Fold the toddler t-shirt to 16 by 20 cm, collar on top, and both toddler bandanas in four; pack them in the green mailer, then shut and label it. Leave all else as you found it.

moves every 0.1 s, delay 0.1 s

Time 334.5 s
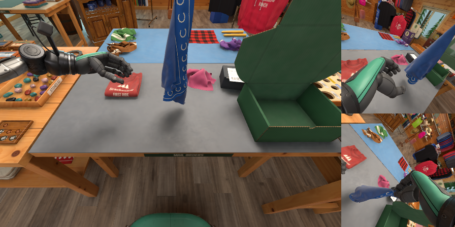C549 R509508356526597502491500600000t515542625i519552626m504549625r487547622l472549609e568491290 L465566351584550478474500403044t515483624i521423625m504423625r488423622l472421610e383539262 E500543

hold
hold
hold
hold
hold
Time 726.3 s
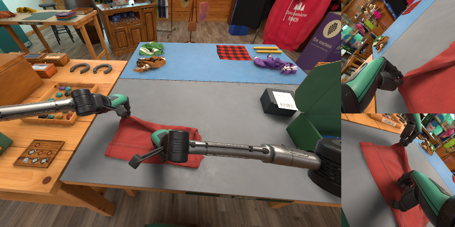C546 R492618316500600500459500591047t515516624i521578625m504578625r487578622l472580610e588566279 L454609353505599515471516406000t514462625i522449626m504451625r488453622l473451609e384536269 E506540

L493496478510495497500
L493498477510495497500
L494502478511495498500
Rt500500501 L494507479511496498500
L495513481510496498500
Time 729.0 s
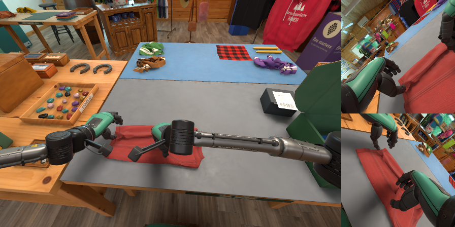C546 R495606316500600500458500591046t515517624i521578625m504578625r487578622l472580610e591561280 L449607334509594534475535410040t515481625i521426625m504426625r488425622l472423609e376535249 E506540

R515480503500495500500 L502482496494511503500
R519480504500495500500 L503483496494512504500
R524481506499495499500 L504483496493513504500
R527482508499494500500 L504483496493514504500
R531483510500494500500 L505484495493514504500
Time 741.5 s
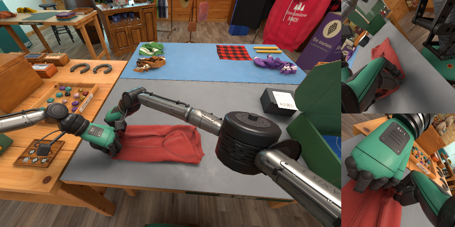C546 R449618343501600505402500519000t514536625i521551626m504551625r487547621l472549609e538556288 L447619315504600500401504510002t514462626i522446627m504445626r487453622l472451609e379538257 E506540

Lt502482494i499508496m500505498r500500499
Lt503475491i499512495m500507497
Ri501486494 Lt503474490i499514495m501508497r500501500
hold
hold
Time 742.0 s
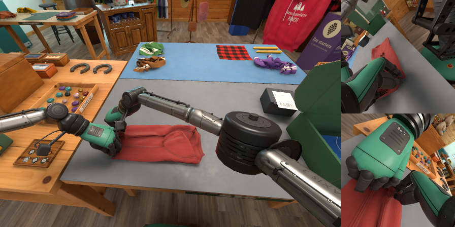C546 R449618343501600505402500519000t514537625i524549625m504551625r487547621l472549609e538556288 L447619315504600500401504510000t515460625i522446626m504445626r487452622l472451609e379538257 E506540

Ri496488495
hold
R501501500 L500502499
R504494500t505521492i499487494m500494497 L502496499
R507487501e512492506 L505488499
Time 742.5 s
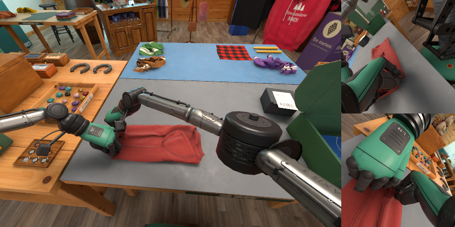C546 R450617342501600505402500519000t511538624i518551625m504551625r487547621l472549609e540556289 L447618315504600500401504510000t515460625i522446626m505446626r487453622l472451609e379538257 E506540

R508481501 L507482499m500507497
R508479500 L508479499
R508480499 L508479499
R507482500 L507481500
R505489500 L504489500
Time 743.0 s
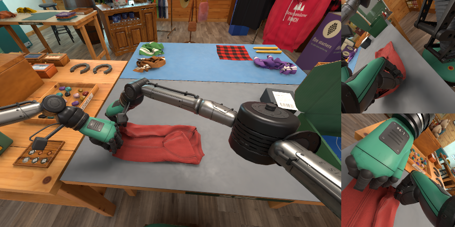C546 R453608342501600505402500519000t511538624i517551625m503551625r487547621l472549609e546552292 L451609315504600500401504510000t514460625i522446626m504446626r487453622l472451609e378536256 E506540

hold
hold
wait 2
R505492500 L505493499500500501500
R511485500500499501500 L511485499
R517479501e522489505 L517479500500500501500
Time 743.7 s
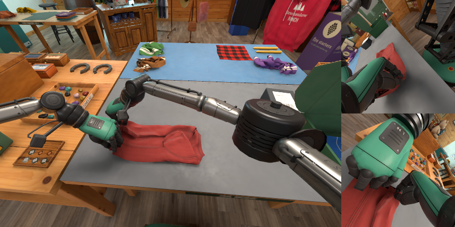C546 R455605342501600505402500519000t511538624i517551625m503551625r487547621l472549609e550551292 L452607315503600500401503510000t514460625i522446626m504446626r487453622l472451609e379536257 E506540

R521478500500499501500e525486506 L520477500500500501500
R524476501500499501500 L524477499500500502500e504496512
R527478500500499502500 L527478499500500502500e506496516
R531482500500499502500 L531481499500500502500e508496520
R535486500500499502500 L534486499500501502500e511499524
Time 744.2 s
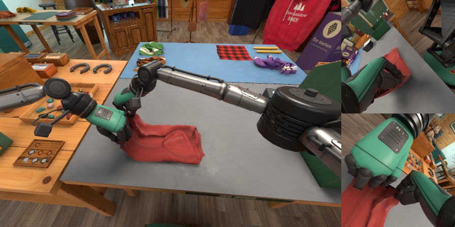C546 R466594342498600506401497517000t511538624i517551625m503551625r487547621l472549609e564546294 L463596315501600500400501510000t514460625i522446626m504446626r487453622l472451609e381534263 E506540

R539489500500499503500 L538489499500501503500e515500529
R542491500500499503500 L541491498500501504500e520501533
R543495499500499503500 L541493498501501504500
R541497499500499503500 L540496498501501504500
R538503499500499503500 L537502499501501504500
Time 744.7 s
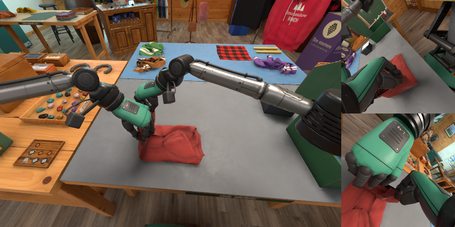C546 R486590342493600507402492515000t511538624i517551625m503551625r487547621l472549609e583547289 L482591314494600501401494511000t514460625i522446626m504446626r487453622l472451609e391535279 E506540

R535507499500499504500 L535507499501501504500
R532513499500499503500 L531512498501501503500
R528515499500499503500 L527515498500500502500
R523516499500499503500 L522515499500500502500
R518514499 L518514499501501502500e518501514
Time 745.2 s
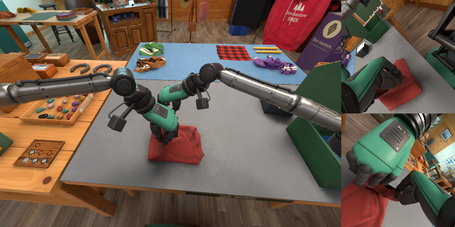C546 R501595342487599507402486514000t511538624i517551625m503551625r487547621l472549609e595553282 L498596313488599501402488513000t514460625i522446626m504446626r487453622l472451609e403538291 E506540

R511509500e507502495 L511509499
Re503498499
hold
hold
hold
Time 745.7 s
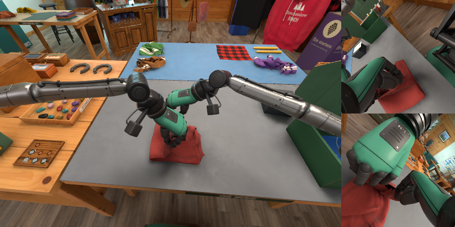C546 R505598341485599507402485513000t511538624i517551625m503551625r487547621l472549609e597553280 L502599313487599502402486513000t514460625i522446626m504446626r487453622l472451609e406537293 E506540

hold
R506505500500500502500 L506505500500500502500
R513511499500500503500 L513512499500500503500
R520518499501500504500 L520518498500500504500
R522521499501500505500 L523521499501499504500
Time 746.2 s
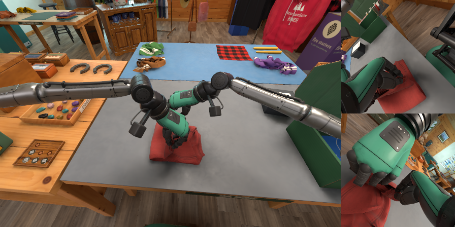C546 R509601341483598507403482513000t511538624i517551625m503551625r487547621l472549609e600556277 L505602313484599502402484513000t514460625i522446626m504446626r487453622l472451609e411539296 E506540

R523524498501500505500 L524522498501500505500
R522523498500500505500 L523522498501500505500
R520520498500500505500 L520520498501500505500
R516516499501500504500 L517516498501500504500
R510509499 L510508499
